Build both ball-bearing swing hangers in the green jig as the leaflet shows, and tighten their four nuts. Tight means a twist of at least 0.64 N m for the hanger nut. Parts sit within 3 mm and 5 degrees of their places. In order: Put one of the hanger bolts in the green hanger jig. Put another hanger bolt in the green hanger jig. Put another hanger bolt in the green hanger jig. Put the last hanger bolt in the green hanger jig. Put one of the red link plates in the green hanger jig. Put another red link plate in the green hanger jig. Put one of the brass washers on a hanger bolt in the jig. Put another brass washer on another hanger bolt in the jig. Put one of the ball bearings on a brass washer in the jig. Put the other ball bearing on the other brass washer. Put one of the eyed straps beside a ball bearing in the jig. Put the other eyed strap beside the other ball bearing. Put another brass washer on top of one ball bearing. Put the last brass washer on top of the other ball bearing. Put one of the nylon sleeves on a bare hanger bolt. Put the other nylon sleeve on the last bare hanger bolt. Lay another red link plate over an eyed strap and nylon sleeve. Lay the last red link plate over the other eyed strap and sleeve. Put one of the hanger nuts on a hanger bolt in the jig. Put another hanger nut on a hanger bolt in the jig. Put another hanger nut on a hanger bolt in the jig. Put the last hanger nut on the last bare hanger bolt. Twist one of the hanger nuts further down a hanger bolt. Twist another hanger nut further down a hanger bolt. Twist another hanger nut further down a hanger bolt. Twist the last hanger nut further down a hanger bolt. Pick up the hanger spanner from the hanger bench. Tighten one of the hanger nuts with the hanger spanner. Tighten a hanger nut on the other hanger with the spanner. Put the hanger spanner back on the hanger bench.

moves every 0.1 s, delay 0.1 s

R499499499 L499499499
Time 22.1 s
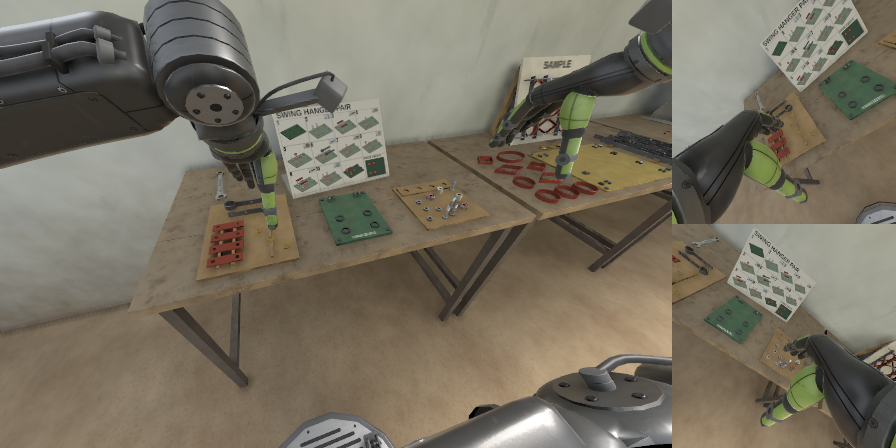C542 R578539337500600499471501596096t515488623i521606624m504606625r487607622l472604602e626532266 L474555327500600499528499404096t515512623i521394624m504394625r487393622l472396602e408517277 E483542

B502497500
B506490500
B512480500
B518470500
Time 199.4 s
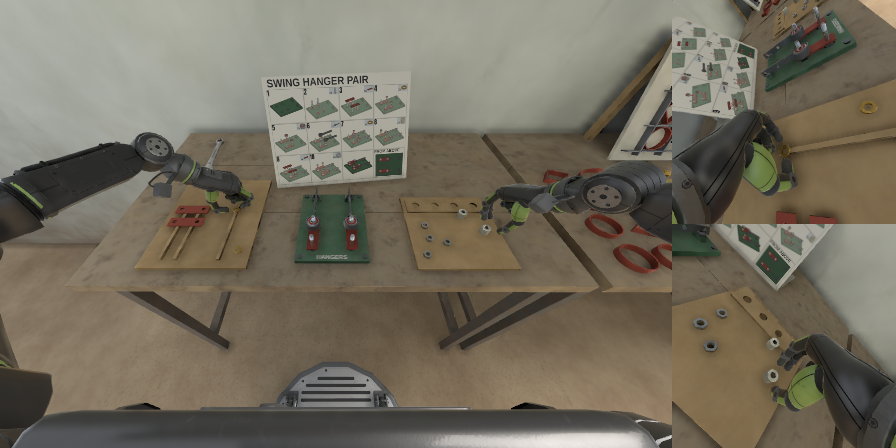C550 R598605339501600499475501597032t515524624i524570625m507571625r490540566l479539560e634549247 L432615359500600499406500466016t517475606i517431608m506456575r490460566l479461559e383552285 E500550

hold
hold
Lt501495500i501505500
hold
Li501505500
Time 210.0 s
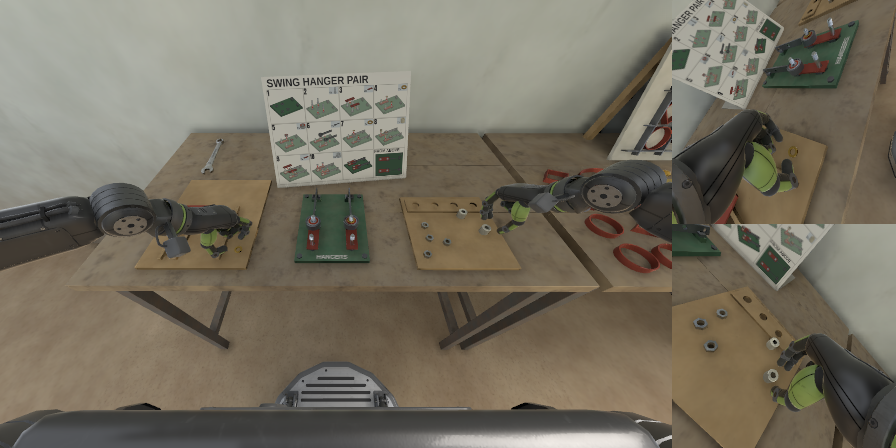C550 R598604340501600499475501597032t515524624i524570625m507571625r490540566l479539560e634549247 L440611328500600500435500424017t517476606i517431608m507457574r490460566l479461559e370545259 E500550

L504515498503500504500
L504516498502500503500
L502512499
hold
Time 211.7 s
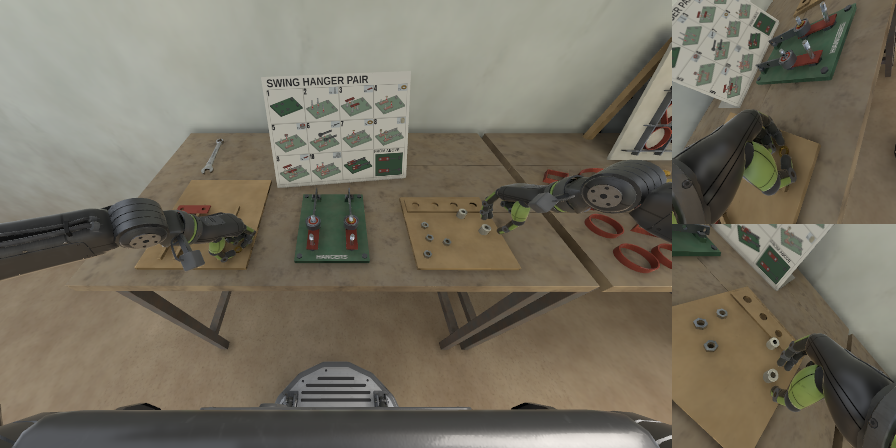C550 R598604340501600499475501597032t515524624i524570625m507571625r490540566l479539560e634549247 L441617327496600503435500424005t518468606i519440608m507457574r490460566l479461559e371546261 E500550

Lt500499500i499500500
Lt500499499i500502499
Lt501497498i501504498m500500497r500500497l501499498
hold
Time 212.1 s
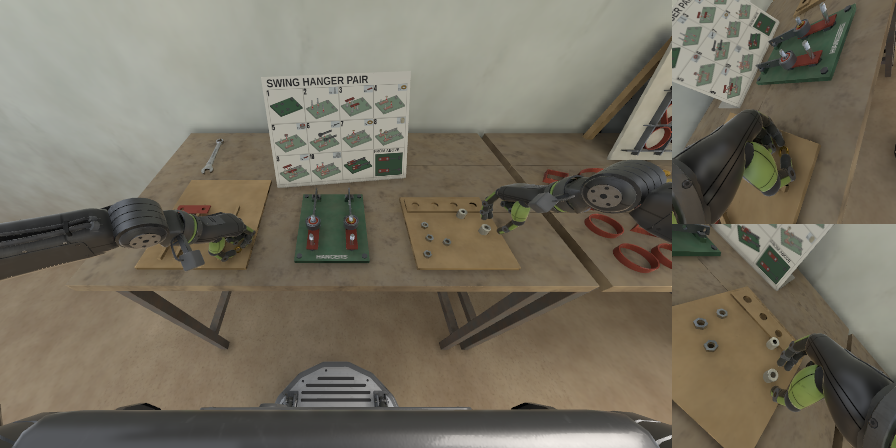C550 R598604340501600499475501597032t515524624i524570625m507571625r490540566l479539560e634549247 L441617327496600503435499424005t518468607i518440608m507457573r490459565l479461559e371546261 E500550

L499497500t500496498m500500497l501500497
L499494499m500500497r500500497l500500498
L500490499m500500497l500500498
L500489499m500500497r500500497l500500498
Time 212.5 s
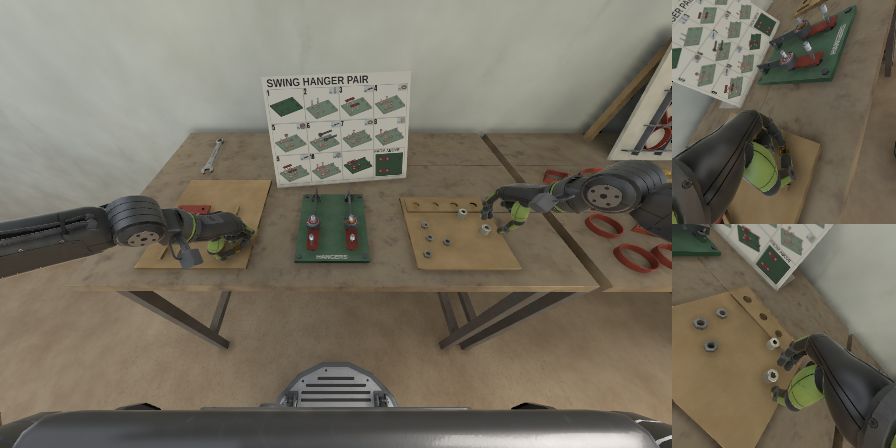C550 R598604340501600499475501597032t515524624i524570625m507571625r490540566l479539560e634549247 L441615327496600502435499424005t518468606i518440608m507456569r491460561l479461556e370545261 E500550

L500492500m500500497r499500497l500499498
hold
Lm500500497r500499498l500499498
hold
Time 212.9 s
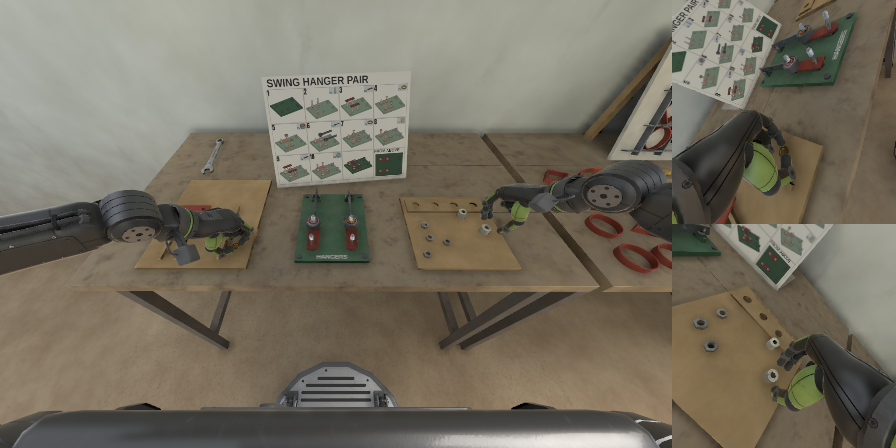C550 R598604340501600499475501597032t515524624i524570625m507571625r490540566l479539560e634549247 L441613327496600503435499424005t518468606i518440608m507456565r490459558l479459553e370545260 E500550

L501498500
L509491503500503500500m500499499r499499499l500499499
L520483507501506500500
L532482512501509500500
L541484515500511500500
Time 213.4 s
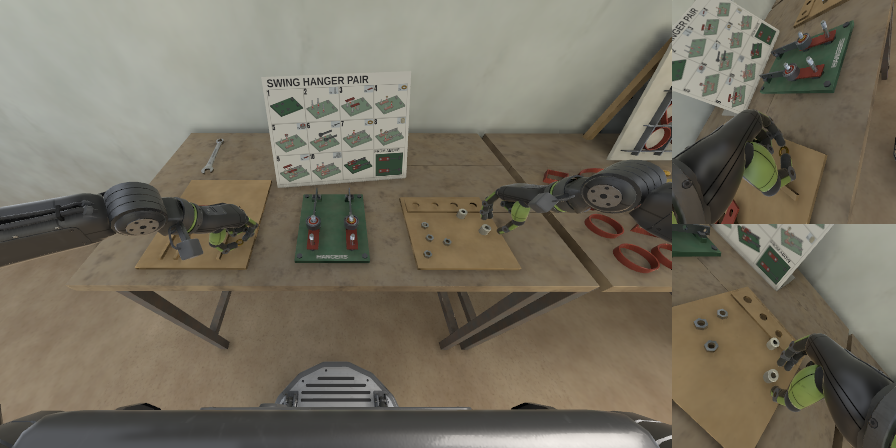C550 R598604340501600499475501597032t515524624i524570625m507571625r490540566l479539560e634549247 L450607331496600504429500429005t518468606i518440608m507456564r490458557l478459552e374541268 E500550

L545487516500512500500
L545488516500512500500e529484541
L544489515500512500500e531486538
L544490515501512500500e531490534
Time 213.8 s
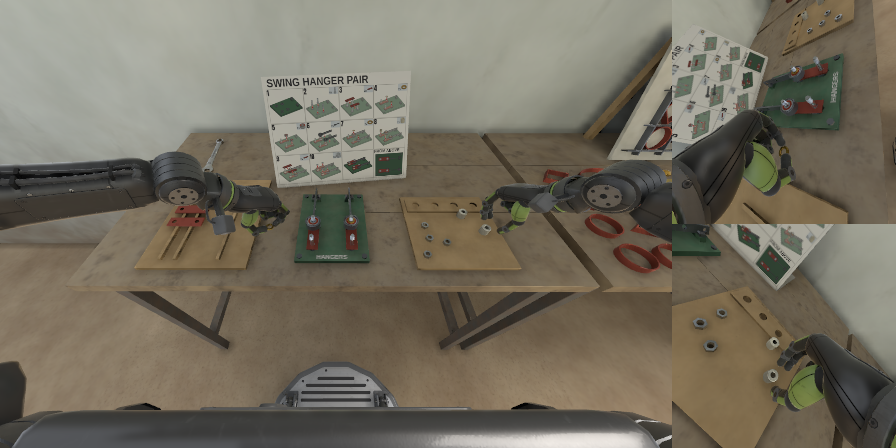C550 R598604340501600499475501597032t515524624i524570625m507571625r490540566l479539560e634549247 L467603337496600504419499442005t518468606i518440608m507456564r490458557l478459552e386535286 E500550

L543493515501512499500e533495532
L540495514500511499500
L526503509500507499500
L512510504501504499500
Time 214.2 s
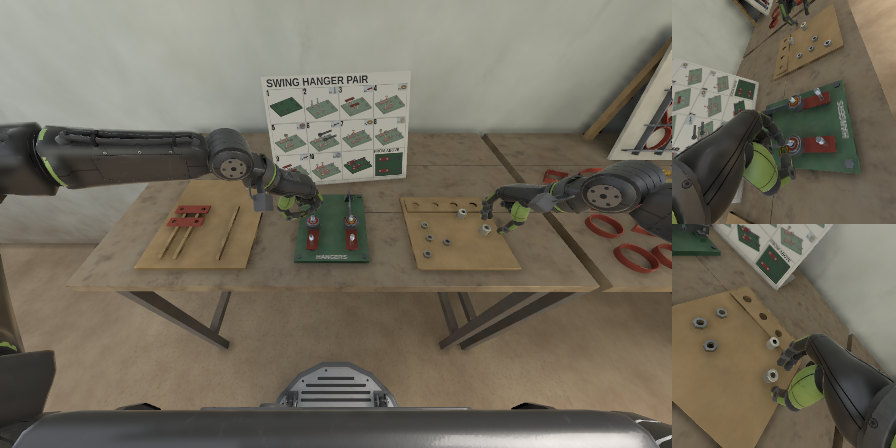C550 R598605339501600499475501597032t515524624i524570625m507571625r490540566l479539560e634549247 L485601343497600504410499456005t518468606i518440608m507455564r490458557l478459552e399534298 E500550

L503507501
L500502500
hold
hold
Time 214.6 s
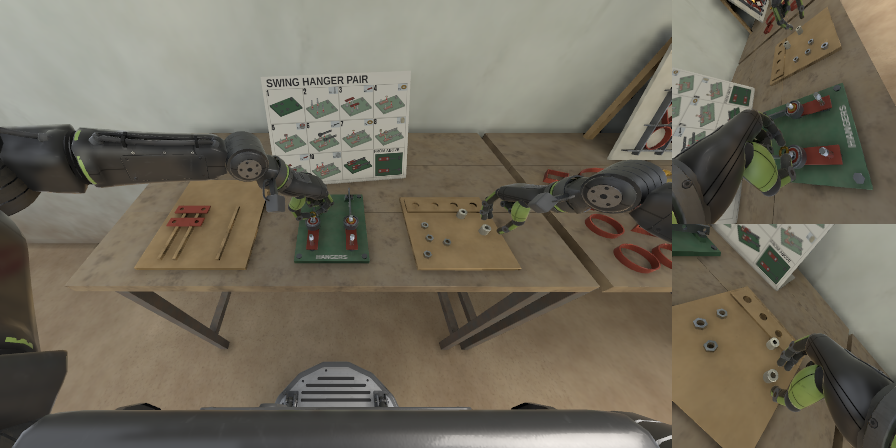C550 R598604339501600499475501597032t515524624i524570625m507571625r490540566l479539560e634549247 L488604344498600505409500458005t518468606i518440608m507455564r490458557l478459552e400536299 E500550

L499500499
L499501499500500501500
L499502499
L500502499i500505497
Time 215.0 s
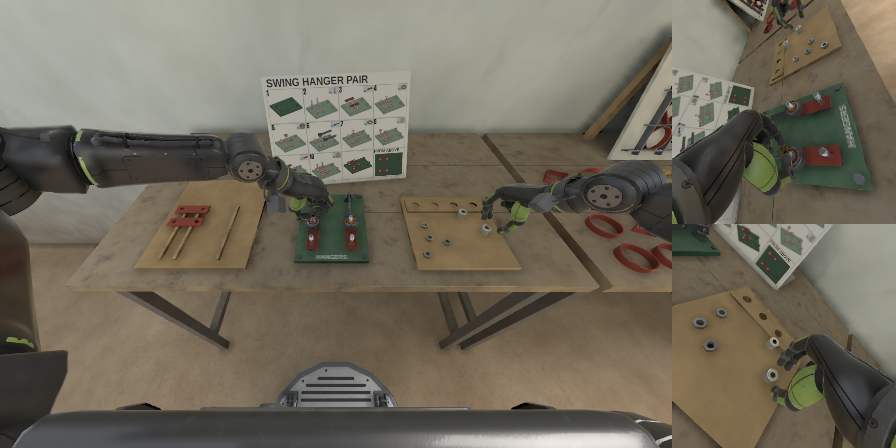C550 R598604339501600499475501597032t515524624i524570625m507571625r490540566l479539560e634549247 L488604344497600505409499458005t518468606i518440608m507455564r490458557l478459552e400536300 E500550

L500502500
L499502500
L499502499
L499502499
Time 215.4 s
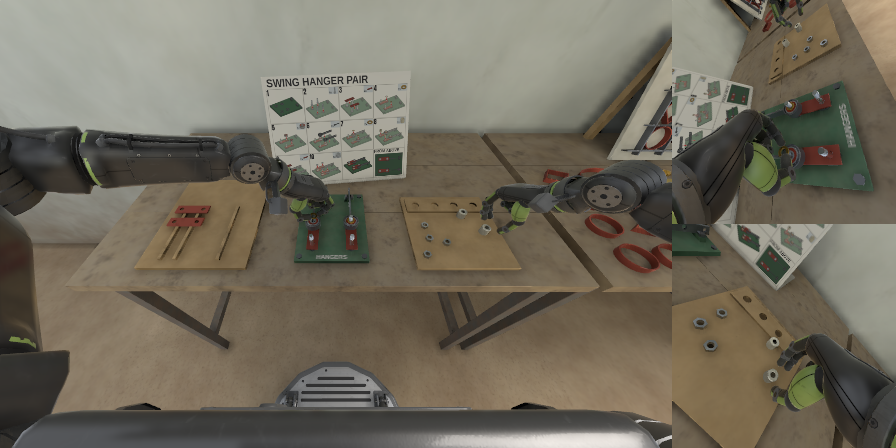C550 R598604340501600499475501597032t515524624i524570625m507571625r490540566l479539560e634549247 L488605344497600505409499458005t518468606i518440608m507455564r490458557l478459552e401536300 E500550

L499502499
hold
hold
hold
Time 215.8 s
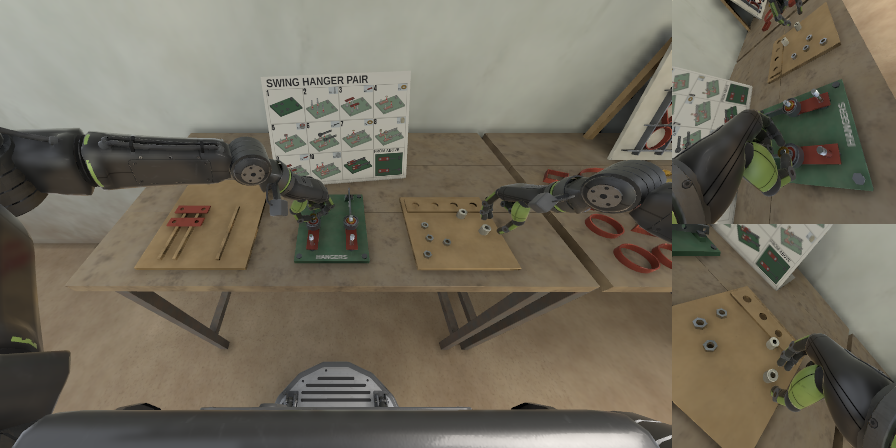C550 R598605339501600499475501597032t515524624i524570625m507571625r490540566l479539560e634549247 L488606344497600505409499458005t518468606i518440608m507455564r490458557l478459552e401537300 E500550

Lt499497499i501505498
hold
hold
L499498498
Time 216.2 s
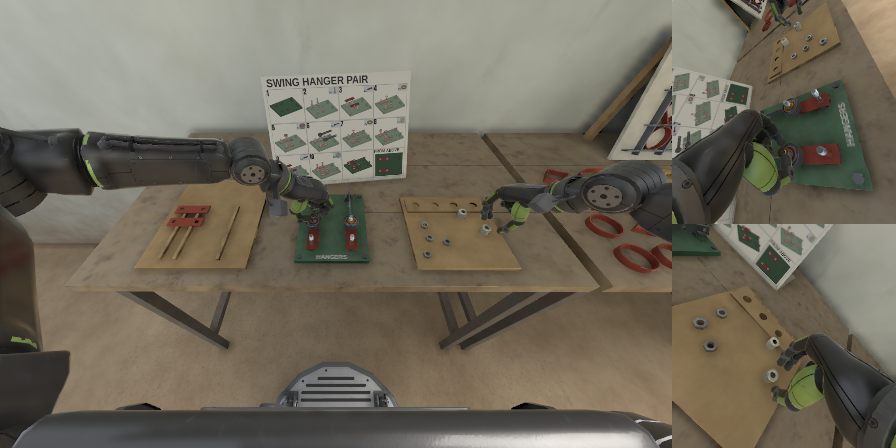C550 R598604339501600499475501597032t515524624i524570625m507571625r490540566l479539560e634549247 L488606344497600505409499458005t517468607i518440608m507455564r490458557l478459552e401537300 E500550

hold
L499499499
hold
L499500499
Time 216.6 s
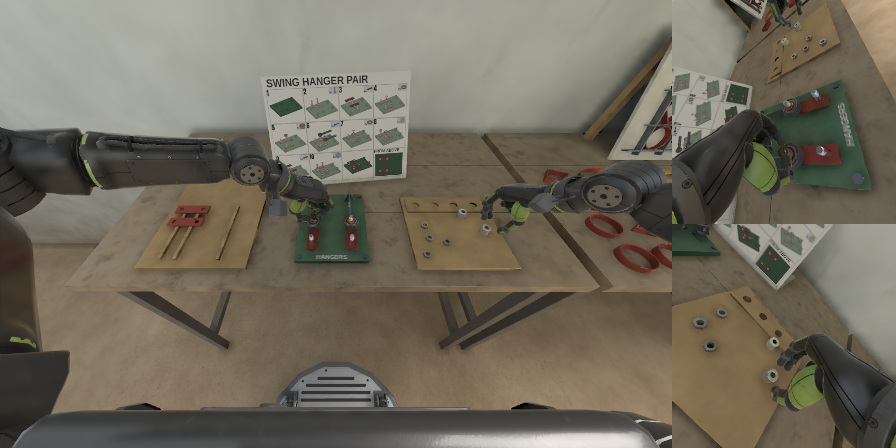C550 R598604339501600499475501597032t515524624i524570625m507571625r490540566l479539560e634549247 L488606344497600505409499458005t517468607i518440608m507455564r490458557l478459552e401536300 E500550

L499503499
L499506499
L499506499
L499505499
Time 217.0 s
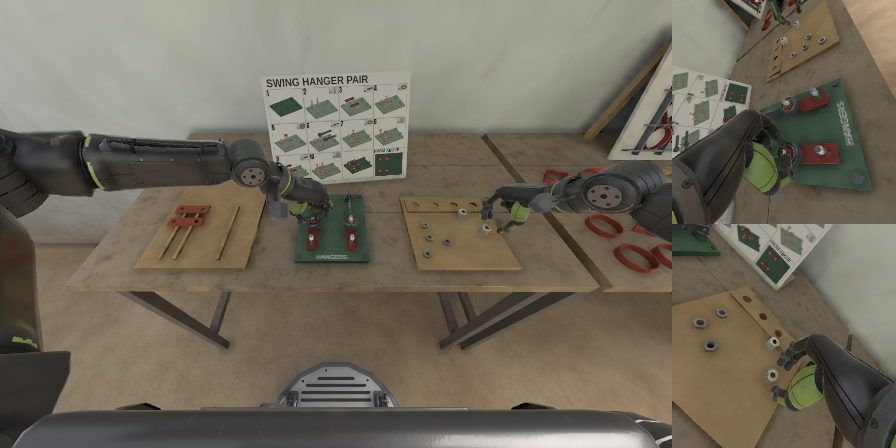C550 R598605339501600499475501597032t515524624i524570625m507571625r490540566l479539560e634549247 L487608344497600505409499458005t517468607i518440608m507455564r490458557l478459552e401538300 E500550

hold
hold
hold
Lt500498499i500502499
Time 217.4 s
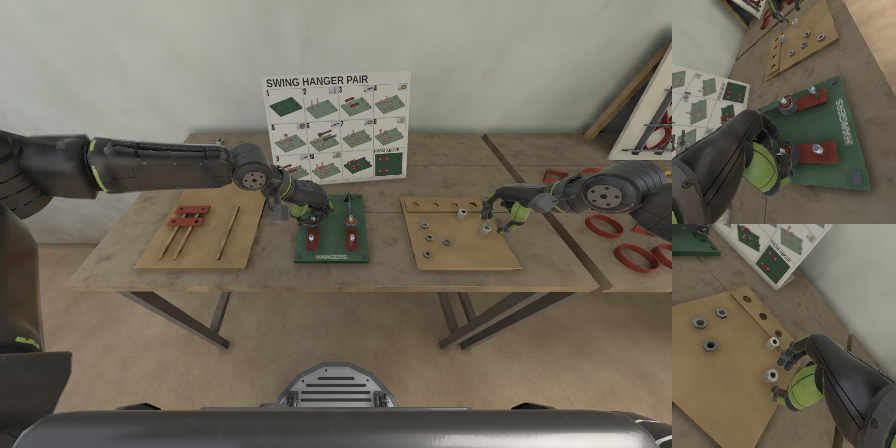C550 R598604339501600499475501597032t515524624i524570625m507571625r490540566l479539560e634549247 L487609344497600505409499458005t517468607i518440608m507455564r490458557l478459552e401538300 E500550

Lt501500500i500501500
Lt500502500i500498500
Lt500505500i500495500
Lt499507501i499492499m500501503r500500502l500500502
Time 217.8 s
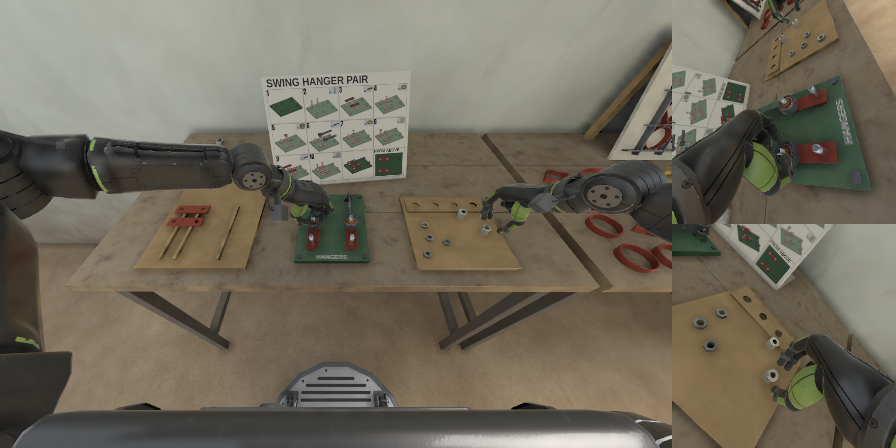C550 R598604339501600499475501597032t515524624i524570625m507571625r490540566l479539560e634549247 L487609344497600505409499458008t517470607i518438608m507455564r490458557l478459552e401538300 E500550

Lt500504500i499494500m500501506l501502503
Li499497500m500501507r500501506l500501502
Lt500499499m500500506l501502504
L499493499m499500504r500500504
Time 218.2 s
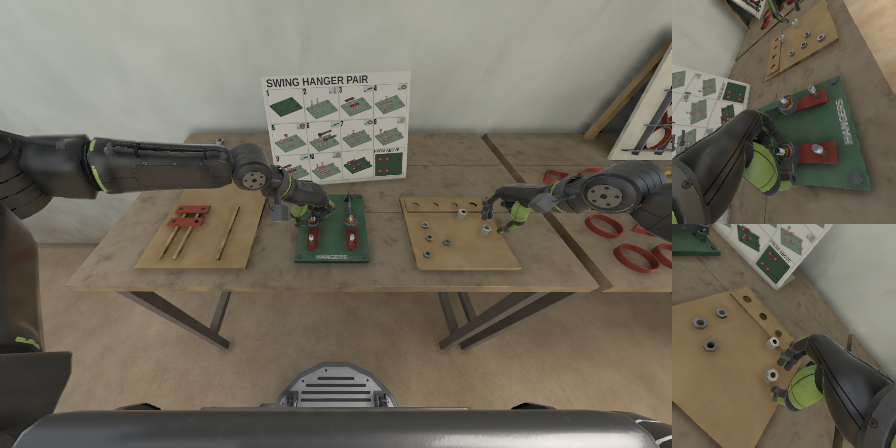C550 R598604339501600499475501597032t515524624i524570625m507571625r490540566l479539560e634549247 L487609344497600505409499458014t517474607i517433608m507457570r490459561l478460554e401538300 E500550

L499481499m499500503r500500502
L493472499r500500502l500500502e495486493
L483468499
L476470499l500500502
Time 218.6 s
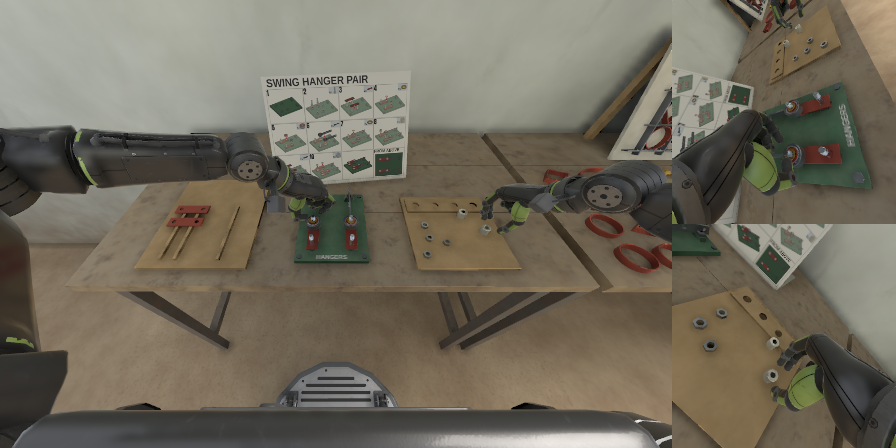C550 R598605339501600499475501597032t515524624i524570625m507571625r490540566l479539560e634549247 L484599344497600505409499458013t517473606i517433608m506457574r490459565l478461558e397534297 E500550

L477474499r500501501
L484483499
L493492499
hold
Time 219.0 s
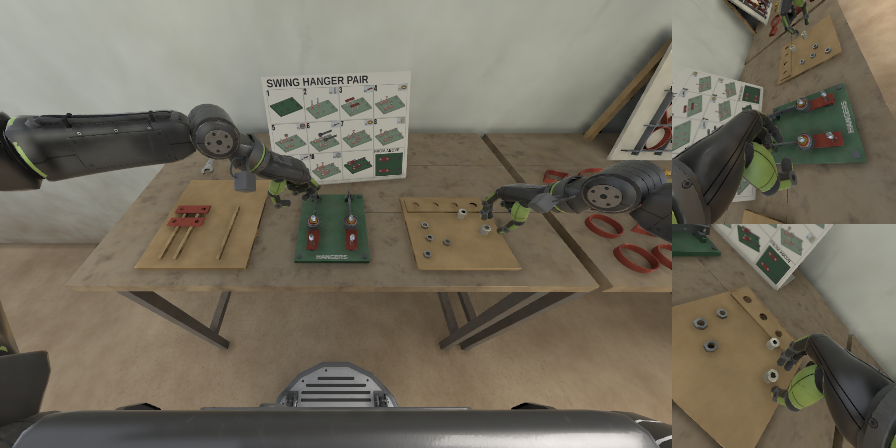C550 R598604340501600499475501597032t515524624i524570625m507571625r490540566l479539560e634549247 L478591344497600505409499458013t517473606i517433608m506457574r490460566l478461559e393533292 E500550

hold
hold
L499499499t501501501i500499502
Lt501506509i498492511
Lt500520517i497477517
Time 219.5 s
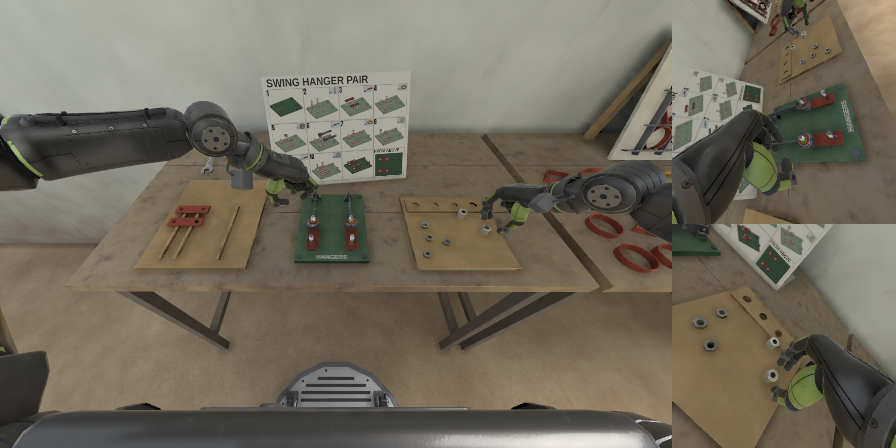C550 R598605339501600499475501597032t515524624i524570625m507571625r490540566l479539560e634549247 L478591344497600505409499458016t518475609i517430611m506457574r490460566l478461559e393532292 E500550

Lt499531516i498469514
Lt500532508i500475506
Lt499520501i501485499
Lt498510498i501494498
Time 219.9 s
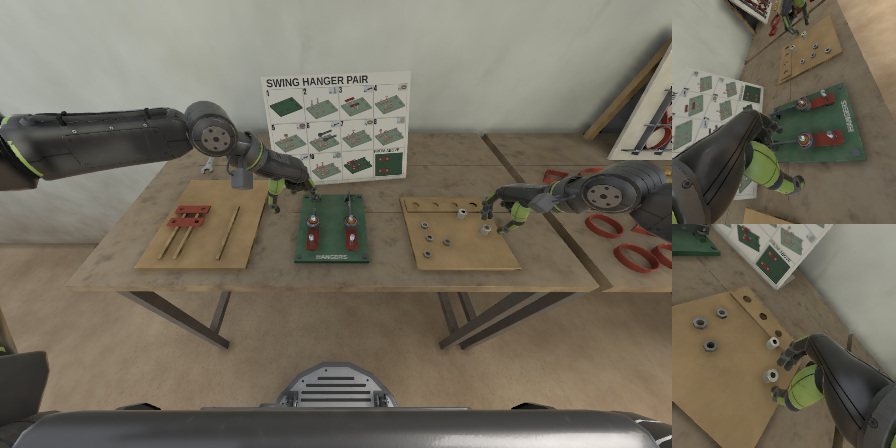C550 R598605339501600499475501597032t515524624i524570625m507571625r490540566l479539560e634549247 L478591344497600505409499458063t517507624i515399625m506457574r490460566l478461559e393532292 E500550

hold
hold
hold
hold
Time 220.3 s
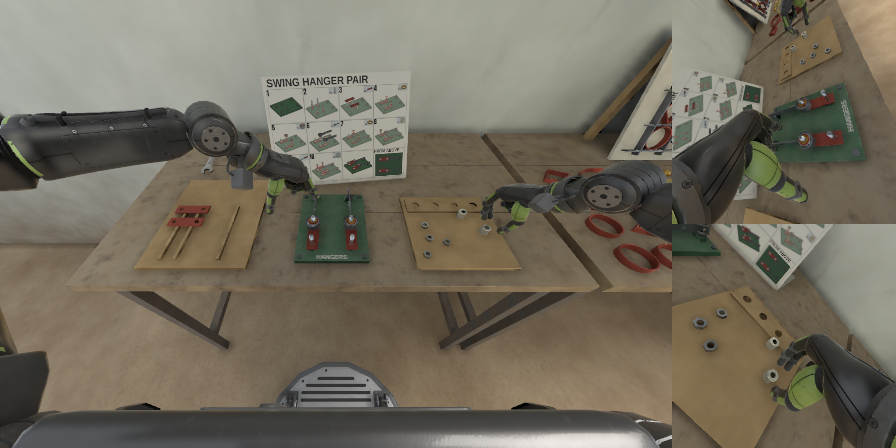C550 R598605339501600499475501597032t515524624i524570625m507571625r490540566l479539560e634549247 L478591344497600505409499458069t515512623i515399625m506457574r490460566l478461559e393532292 E500550

hold
L485499500500494499500t500485501i500508500
L469500500500487499500t500483501i500511500
L456500500501482499500t500484501e475500472
L450501500501479499500t500487500i500510499e474501468
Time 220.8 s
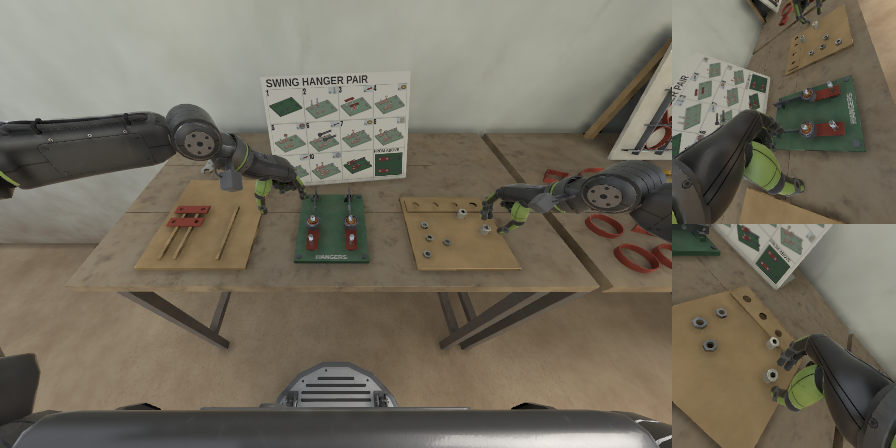C550 R598604339501600499475501597032t515524624i524570625m507571625r490540566l479539560e634549247 L463592345497600505420501440047t515496624i515410625m506457574r490460566l478461559e386533285 E500550

L447502500500478499500t500486500i500512500e475507467
L447504501500478499500t500487500i500513500e477510467
L448506501500478499500t500489500i500513500e480511468
L448506501500478499500t500491499i500510499m500500499r500500499l501500499e482511468
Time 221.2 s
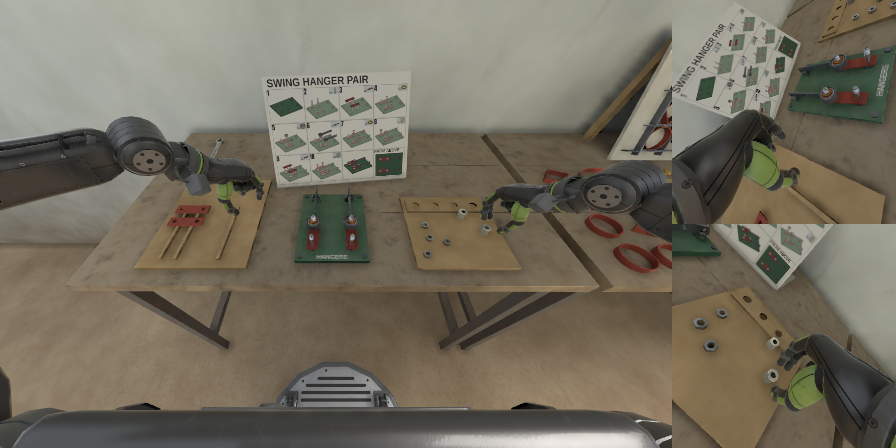C550 R598604340501600499475501597032t515524624i524570625m507571625r490540566l479539560e634549247 L443593345498600505441502419027t515482624i515423625m506457574r490460566l478461559e376537270 E500550

L447508501500478499500t499500500i500503500m500500501r501500500l501500500e485512470
L448509501500478499500t500499500i500501500
L448510501500477499500t501489498i501514498m500500499r500500499l500500499
L448512501500478499500t500499500i499501500m500499500r499500500l500500501
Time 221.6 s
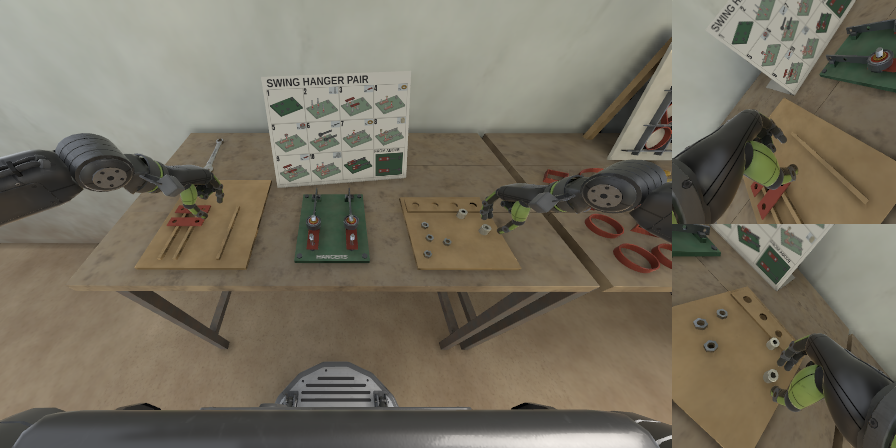C550 R598604340501600499475501597032t515524624i524570625m507571625r490540566l479539560e634549247 L421598346499600504471503404019t515478624i516429625m506457574r491460566l479461559e370543258 E500550

L451512501500480499500t501489498i501511498m500499499r499500499l500500499
L458512501499482499500t499506501i499493501m500500501r500500501l500500501
L471514501500487499500
L485515500500493500500
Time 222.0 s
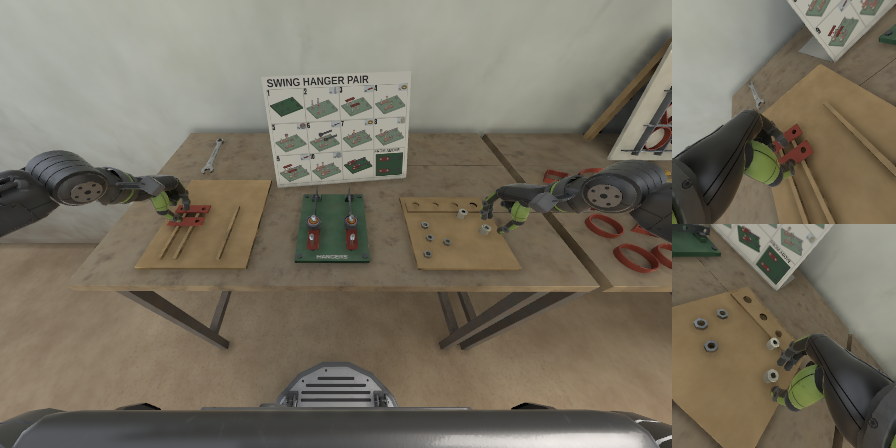C550 R598604340501600499475501597032t515524624i524570625m507571625r490540566l479539560e634549247 L403603347500600503497503400017t515476624i515431625m506457574r490460566l479461559e368547252 E500550

L494510500t500503501
L499502500
hold
hold
hold
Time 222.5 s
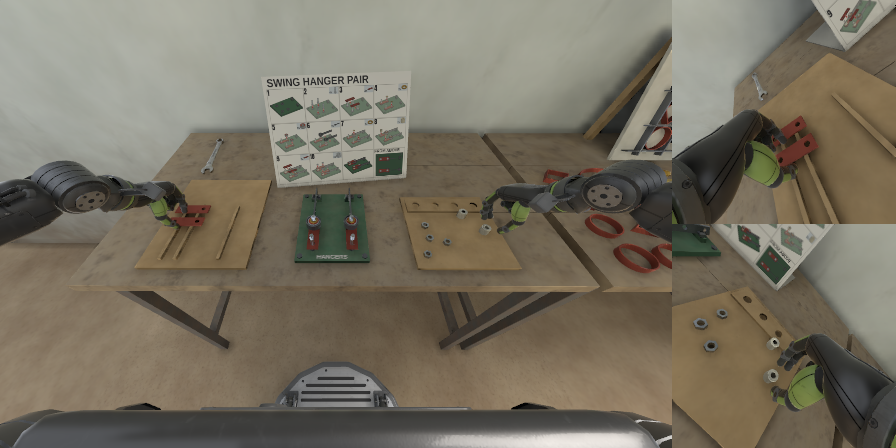C550 R598604340501600499475501597032t515524624i524570625m507571625r490540566l479539560e634549247 L401606347499600503499503400021t515479625i515428625m506457574r490460566l479461560e368547252 E500550

hold
L501499500
hold
hold
L500500500
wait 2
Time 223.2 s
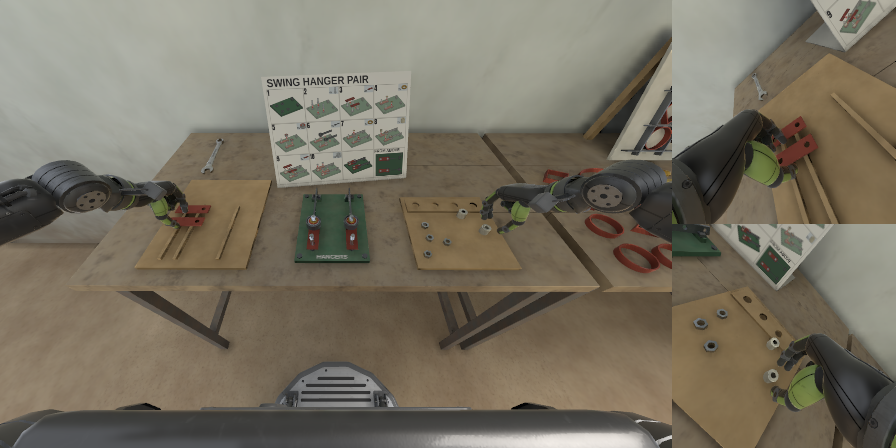C550 R598604340501600499475501597032t515524624i524570625m507571625r490540566l479539560e634549247 L402606347499600503499503400021t515479625i515428625m506457574r490460566l479461560e368547253 E500550

R497505500
R494512500
R495514500
R498511500
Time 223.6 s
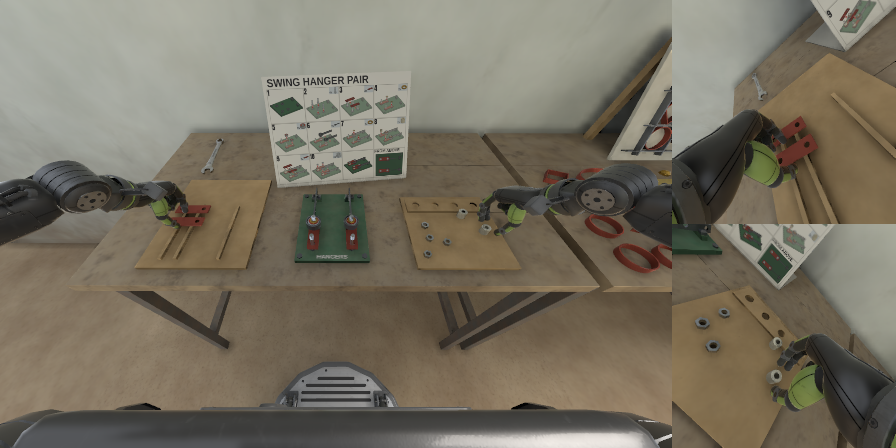C550 R596609340501600499475501597032t515524624i524570625m507571625r490540566l479539560e634549248 L402606347499600503499503400021t515479625i515428625m506457574r490460566l479461560e368547253 E500550

R500506500
hold
R500500499
Rt500504500i500496500m500495500
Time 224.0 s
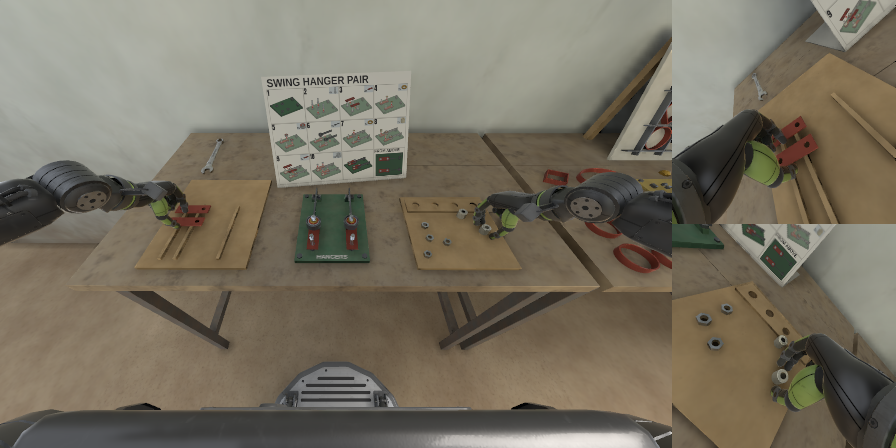C550 R596610340501600499475501597032t515524624i524570625m507571625r490540566l479539560e634550248 L402606347499600503499503400021t515479625i515428625m506457574r490460566l479461560e368547253 E500550

hold
Rt500504500i500496500
Rt500503500i500496500m500495500
Rt500503500i500496500m500495500
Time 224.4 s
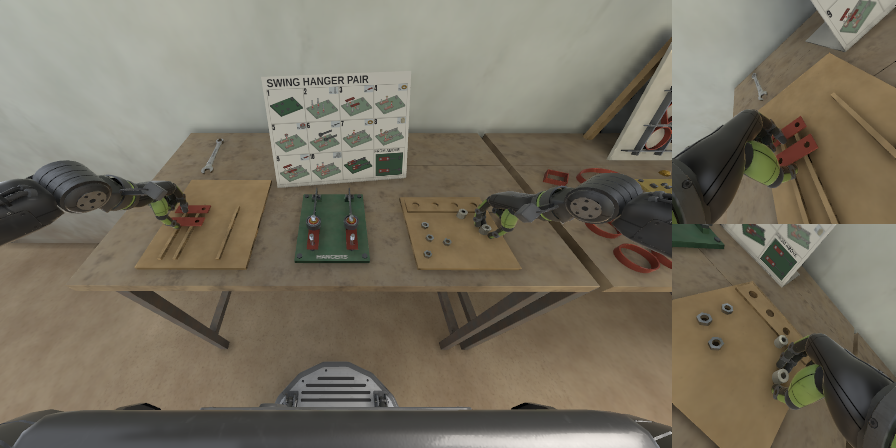C550 R596610340501600499475501597022t515528624i524566625m507565625r490540566l479539560e634550248 L402606347499600503499503400021t515479625i515428625m506457574r490460566l479461560e368547253 E500550

Rt500503500i500496500m500495500
Rt500503500i500496500m500495500
Rt500499500i500496500m499500500
Ri500495500
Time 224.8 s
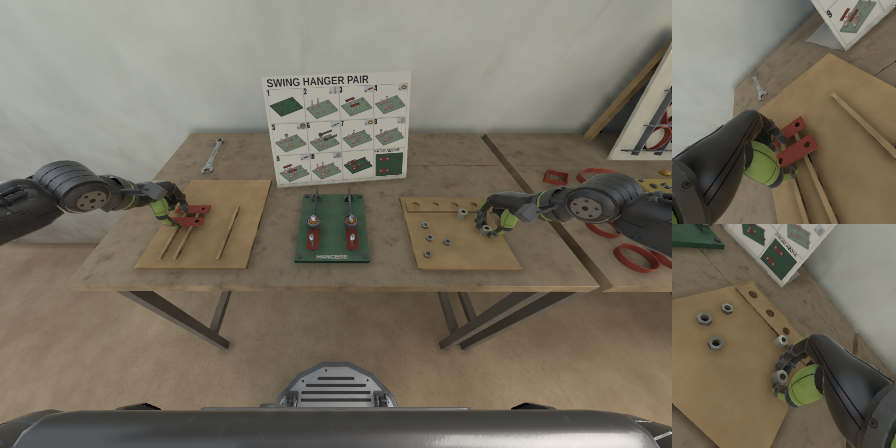C550 R596610340501600499475501597017t515529624i524561625m507561626r490540566l479539560e634550248 L402606347499600503499503400021t515479625i515428625m506457574r490460566l479461560e368547253 E500550

Rt500501500i500499500m500499499
Rt500507499m500496499
Rt500508499i499499499m500495499r500500497l500500498
R500499500t500506499m500496499
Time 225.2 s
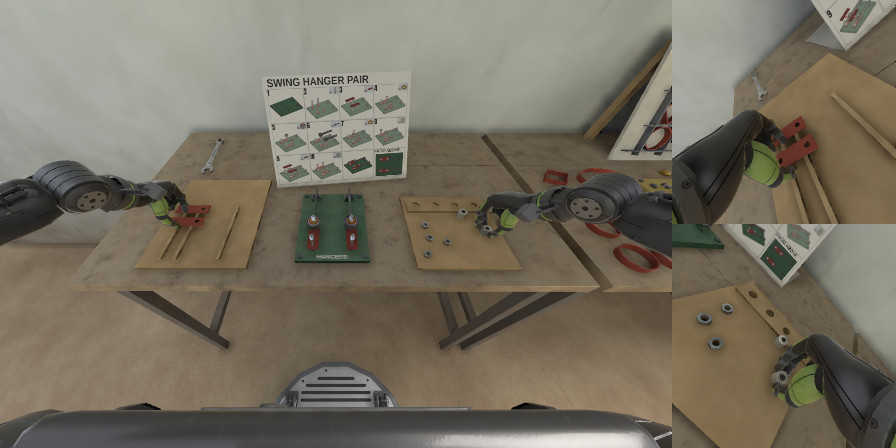C550 R596610340501600499475501597015t515530624i524560625m506561626r490540565l479539559e634550248 L402606347499600503499503400021t515479625i515428625m506457574r490460566l479461560e368547253 E500550

Ri499497499m500495499r500500497l501500497
Rt500506498i500497499m500495498r500500497l501501497
R500498499t500508498i500496499r500500497
R500496499m500495498r500500497l500500498
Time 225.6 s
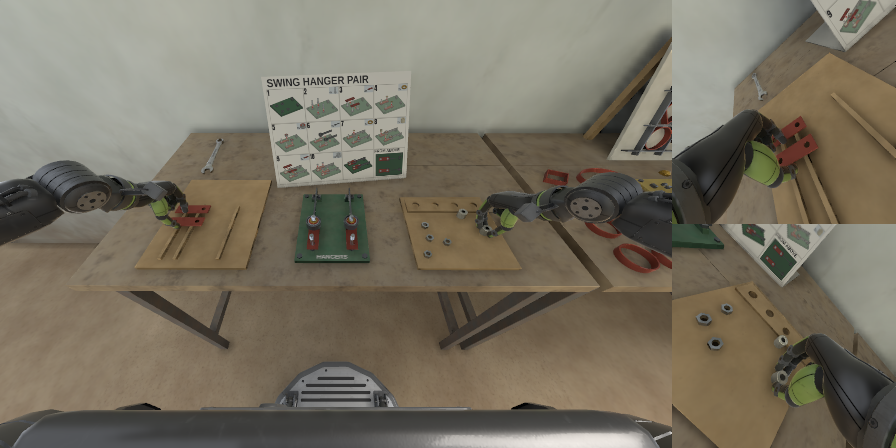C550 R596610340501600499475501597014t515530624i524559625m506560626r490540561l479540555e634550248 L402606347499600503499503400021t515479625i515428625m506457574r490460566l479461560e368547253 E500550

R500491500r500500497l500500498
R500488500t500509498l500500498
R500491499r500501497l500501498
R500496499l500501498
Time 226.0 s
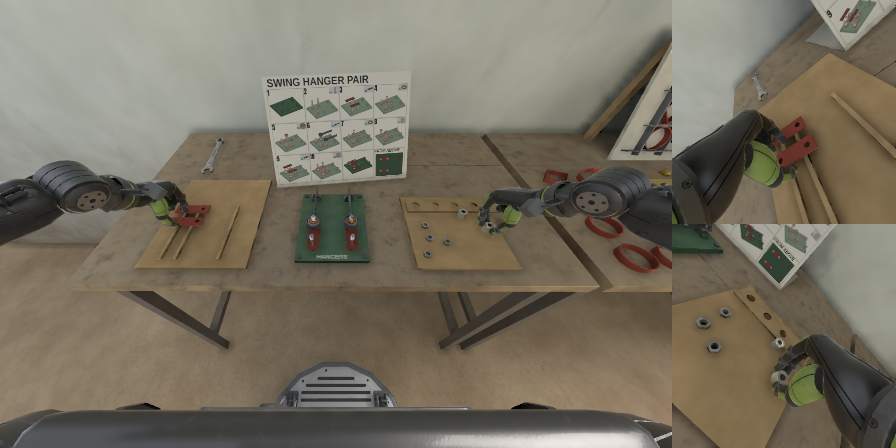C550 R596607340501600499475501597014t515530624i524559625m506560626r490541558l479540553e634549248 L402606347499600503499503400021t515479625i515428625m506457574r490460566l479461560e368547253 E500550

Rm500494498
Rr499501499l500501499
Rt500510497l500501499
Rm499494497r499501499
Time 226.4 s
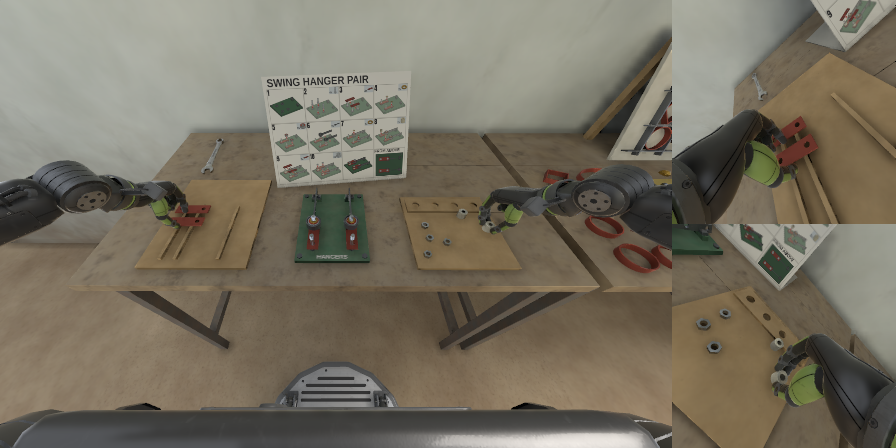C550 R596607340501600499475501597014t515530624i524559625m507560626r490542557l478541551e634549248 L402606347499600503499503400021t515479625i515428625m506457574r490460566l479461560e368547253 E500550

Rr500501499
R499500500m499493497
hold
hold
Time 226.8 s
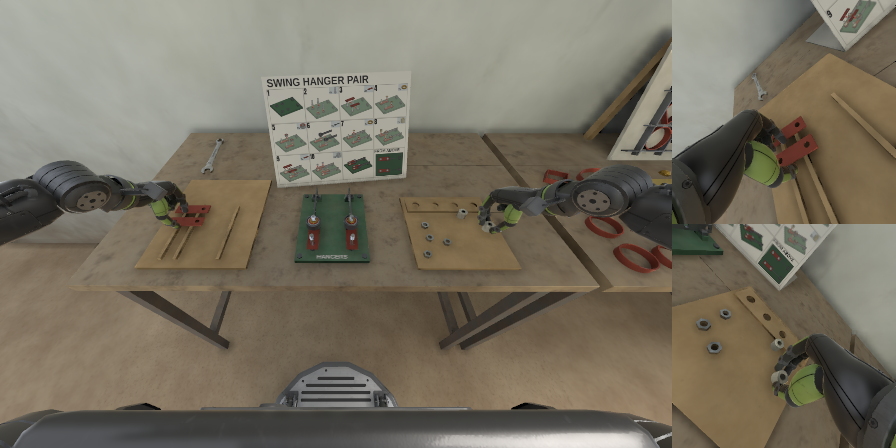C550 R596607340501600499475501597013t516531624i524559625m506560625r490542556l478542551e634549248 L402606347499600503499503400021t515479625i515428625m506457574r490460566l479461560e368547253 E500550

Rt500510497i499496499r500501500
hold
R496492499500498500500
R488480498500495500500
R474476497500491500500
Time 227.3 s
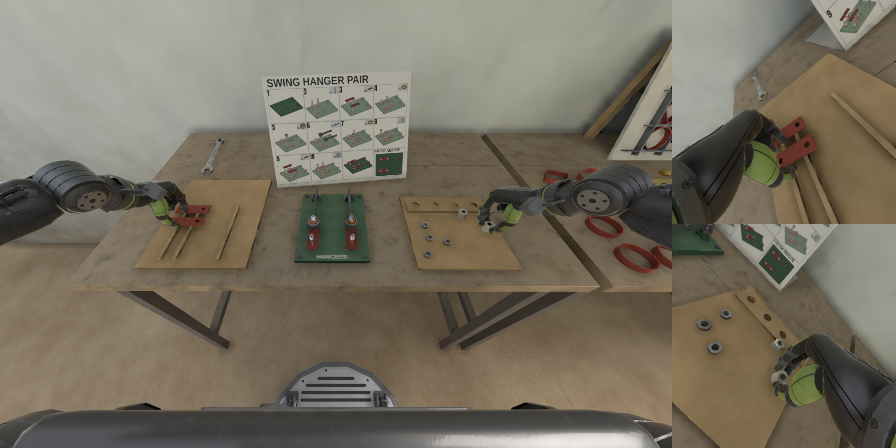C550 R595605340501600499473501596013t516531624i524559625m506560626r490543556l478542551e634549249 L401606347499600503499503400021t515479625i515428625m506457574r490460566l479461560e368547253 E500550

R459481495500485500500
R451487494500482500500
R448490494500481500500e493488524
R447491494500481500500
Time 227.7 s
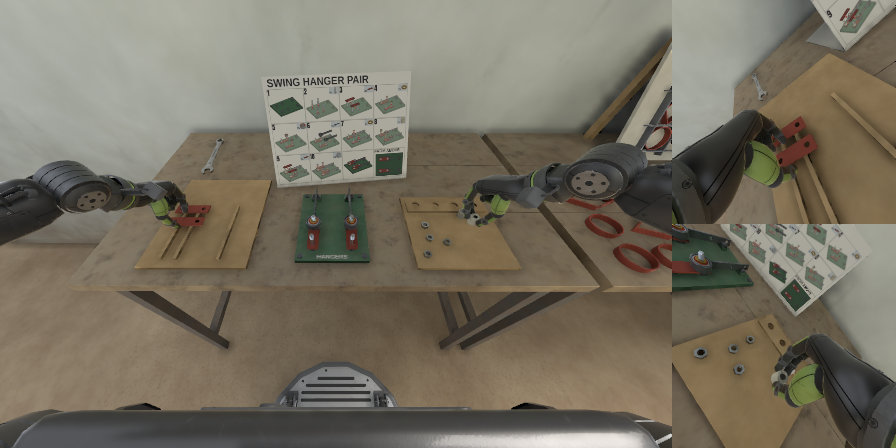C550 R574597337501600500448501586013t516531624i524559625m506560626r490543556l478542551e632545257 L402606347499600503499503400021t515479625i515428625m506457574r490460566l479461560e368547253 E500550

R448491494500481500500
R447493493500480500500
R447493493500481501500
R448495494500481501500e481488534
